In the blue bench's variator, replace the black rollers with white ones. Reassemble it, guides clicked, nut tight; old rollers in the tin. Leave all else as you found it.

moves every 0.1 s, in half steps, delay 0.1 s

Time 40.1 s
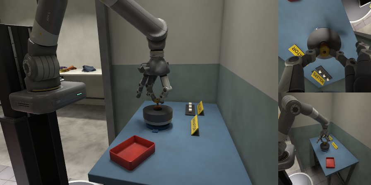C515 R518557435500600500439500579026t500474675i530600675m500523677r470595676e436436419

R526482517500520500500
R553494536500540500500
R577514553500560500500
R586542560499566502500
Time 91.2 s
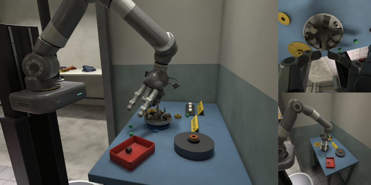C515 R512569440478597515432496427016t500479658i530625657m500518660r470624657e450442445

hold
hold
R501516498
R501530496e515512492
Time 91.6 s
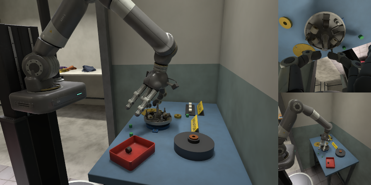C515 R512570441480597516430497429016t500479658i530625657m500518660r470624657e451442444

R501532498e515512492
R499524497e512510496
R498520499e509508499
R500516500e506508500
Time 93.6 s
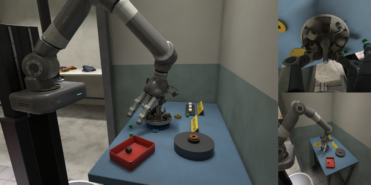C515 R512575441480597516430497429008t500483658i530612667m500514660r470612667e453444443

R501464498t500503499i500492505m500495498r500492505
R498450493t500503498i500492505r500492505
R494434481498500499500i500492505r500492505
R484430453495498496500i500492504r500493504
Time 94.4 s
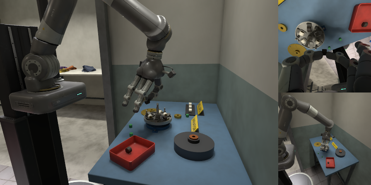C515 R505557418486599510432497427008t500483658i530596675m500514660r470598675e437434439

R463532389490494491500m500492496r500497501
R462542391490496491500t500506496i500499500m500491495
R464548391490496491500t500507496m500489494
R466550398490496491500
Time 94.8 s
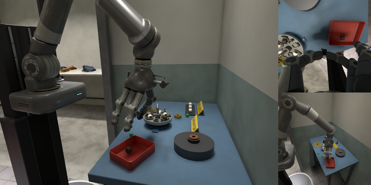C515 R496567391494600502435497424008t500483658i530595676m500514660r470595676e437434432

R469548408490496491500t500508496
R477538429492496493500
R485524457
R494512481
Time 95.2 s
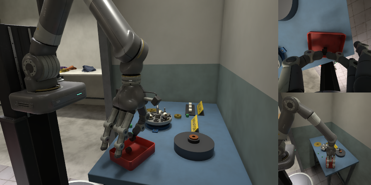C515 R491574377497600498437497423008t500483658i530595676m500514660r470595676e439437425

R499504496498500499500t500506496m500490495
Rt500504497i500499501m500494497r500499501
Rt500504498i500501500m500495498r500501500
R503500499
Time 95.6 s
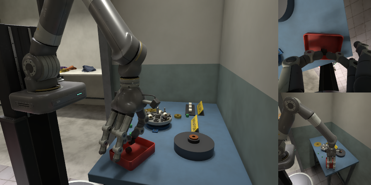C515 R491575377498600497437497423008t500483658i530595676m500514660r470595676e439437425

R514508490i500502499r500502499
R523520482i500502499
R520532483
R514538490
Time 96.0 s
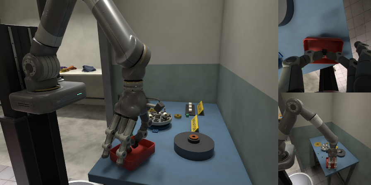C515 R495580374497600498437496423008t500483658i530597675m500514660r470597675e444440422

R505536497m500494497
R503530499
R500516500
Rr500501500
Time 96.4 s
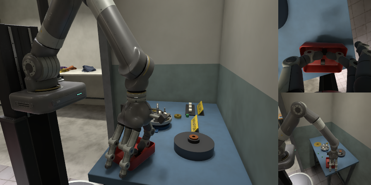C515 R496585373497600498437496423008t500483658i530597675m500514660r470597675e448444420

hold
R500500500
Rt500503498m500496498
Rt500501499m500499499
Rt500499500m500501500
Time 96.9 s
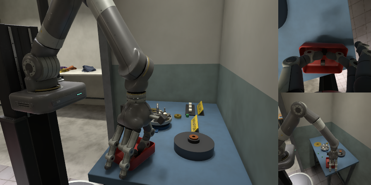C515 R496585373498600497437497423008t500483658i530597675m500514660r470598675e448444420

Rt500497500m500502500
Rt500496500m500504500
Rt500496500i500512494m500504500r500511494
Ri500517490r500516490
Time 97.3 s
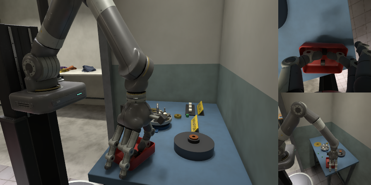C515 R496585373498600497437497423015t500480658i530603673m500518660r470603673e448444420

Rt500499500i500516490r500516490
R500498500i500515489r500515490
R500484500i500512491r500512491
R500470500i500509493r500509493
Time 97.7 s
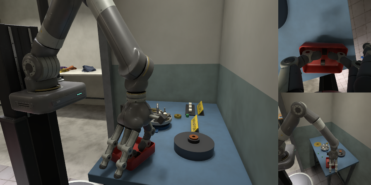C515 R496583373498600497437497423016t500479658i530621660m500519660r470621661e447443421

R500462500i500505496r500505495
R501460504i500503498
R511468525499500497500r500501498
R524478548496502494500r500503497
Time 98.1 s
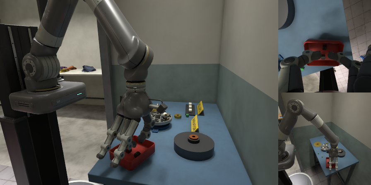C515 R497576376499600497436497423016t500479658i530624657m500519660r470620661e443439424

R538482576492504493500r500503497
R549482596492504491500i500502498r500503497
R552482603491506489500e486486554
R552484603491506489500r500503497
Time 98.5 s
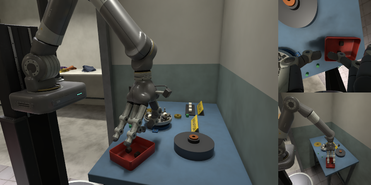C515 R507572395505599491433497426016t500479658i530623659m500519660r470618663e440436436

R552486605490504491500r500503497
R552490605490506491500r500503497
R551492601491506489500
R545496593490504491500r500505496
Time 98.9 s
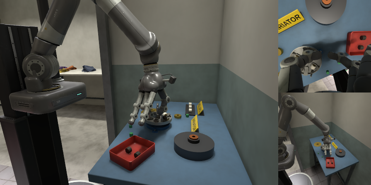C515 R519569418513598483430497429016t500479658i530623659m500519660r470616665e440435450

R536500571494504494500r500506495
R524504544496502494500
R510504516r500505496
Rr500505496
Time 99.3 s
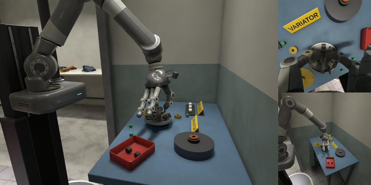C515 R524570429516596479429496430016t500479658i530623659m500519660r470619662e441437458

Rr500505496
R500500500r500503497
R500502500
R500514500r500502498
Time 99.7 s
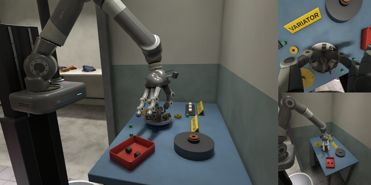C515 R524570429516596479429497430016t500479658i530623659m500519660r470624658e441437458

R500528500
R500530500
R498526499
R498520499
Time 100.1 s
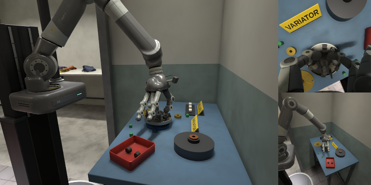C515 R524576429516596479429497430016t500479658i530623659m500519660r470625657e445440459

R498516499
R500510500
hold
hold
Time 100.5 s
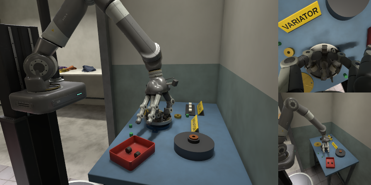C515 R524577429516596479428497430015t500480657i530623659m500518660r470625657e446440459

Ri500502498m500499500
Rt500504501m500495500
hold
Rt500504501m500495500
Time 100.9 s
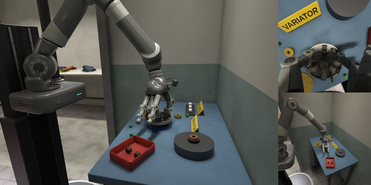C515 R524578429516596479428497430010t500483658i530622659m500515660r470625657e446440459

Rt500504500m500495500
Rt500500499i500502498m500496498r500499501
Rt500501498i500499500m500495496r500495504
R500496500i500498501r500493506
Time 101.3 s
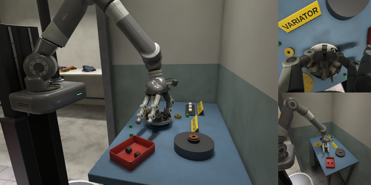C515 R524578429516596479428497430008t500483658i530621661m500514660r470623658e446440459

R500484500t500503499i500498501m500494498r500493506
R500474500t500504498i500499500m500494498r500492506
R500468500i500499501r500492506
R495458490501500503500t500504498i500499501m500495498r500492506
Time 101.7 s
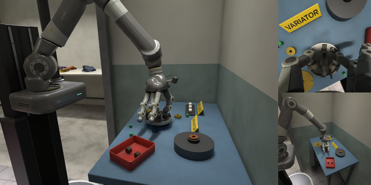C515 R524572429516596479429497430008t500483658i530612667m500514660r470613666e443438458

R485444476503498503500i500499501r500492505
R467448447504498506500i500498501r500493505
R448464416508496509500r500495503
R439486398511494512500t500504498i500498501m500494497r500494503
